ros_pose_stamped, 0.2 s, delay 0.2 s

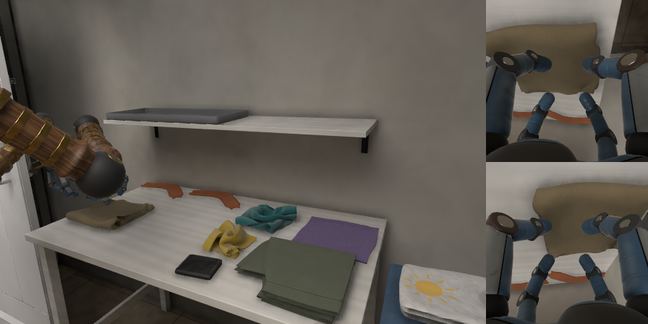R 683 -6 132, 26 14 -96, 65 70 28, 68, tips 0 -44 179, 43 0 179, 0 43 179, -43 0 179. L 682 165 132, 24 -18 -95, -59 75 -29, 69, tips 0 45 179, 44 0 179, 0 -44 179, -44 0 179. Base. Camera -103 -1020 545, 85 46 -25, 47 -88 -3
right_pose: {position: {x: 0.6828, y: -0.0059, z: 0.1323}, orientation: {x: 0.366, y: 0.919, z: 0.116, w: 0.093}}
right_gripper: {position: 0.0677}
right_thumb: {thumb_x: 0.0000, thumb_y: -0.0442, thumb_z: 0.1791}
right_index: {index_x: 0.0429, index_y: 0.0000, index_z: 0.1787}
right_middle: {middle_x: -0.0001, middle_y: 0.0431, middle_z: 0.1789}
right_ring: {ring_x: -0.0435, ring_y: -0.0003, ring_z: 0.1786}
left_pose: {position: {x: 0.6821, y: 0.1649, z: 0.1320}, orientation: {x: -0.330, y: 0.932, z: -0.127, w: 0.083}}
left_gripper: {position: 0.0689}
left_thumb: {thumb_x: 0.0000, thumb_y: 0.0446, thumb_z: 0.1789}
left_index: {index_x: 0.0438, index_y: -0.0001, index_z: 0.1788}
left_middle: {middle_x: -0.0002, middle_y: -0.0440, middle_z: 0.1788}
left_ring: {ring_x: -0.0438, ring_y: 0.0000, ring_z: 0.1788}
base: {forward: 0.0000, left: 0.0000, turn_left: 0.000}

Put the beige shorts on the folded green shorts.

right_pose: {position: {x: 0.6615, y: -0.0046, z: 0.1157}, orientation: {x: 0.374, y: 0.915, z: 0.142, w: 0.047}}
right_gripper: {position: 0.0821}
right_thumb: {thumb_x: 0.0000, thumb_y: -0.0511, thumb_z: 0.1791}
right_index: {index_x: 0.0504, index_y: 0.0000, index_z: 0.1787}
right_middle: {middle_x: -0.0001, middle_y: 0.0512, middle_z: 0.1789}
right_ring: {ring_x: -0.0503, ring_y: -0.0003, ring_z: 0.1786}
left_pose: {position: {x: 0.6617, y: 0.1526, z: 0.1157}, orientation: {x: -0.348, y: 0.925, z: -0.148, w: 0.039}}
left_gripper: {position: 0.0813}
left_thumb: {thumb_x: 0.0000, thumb_y: 0.0505, thumb_z: 0.1789}
left_index: {index_x: 0.0507, index_y: -0.0001, index_z: 0.1788}
left_middle: {middle_x: -0.0002, middle_y: -0.0509, middle_z: 0.1787}
left_ring: {ring_x: -0.0507, ring_y: 0.0000, ring_z: 0.1788}
base: {forward: -0.0001, left: 0.0001, turn_left: 0.000}
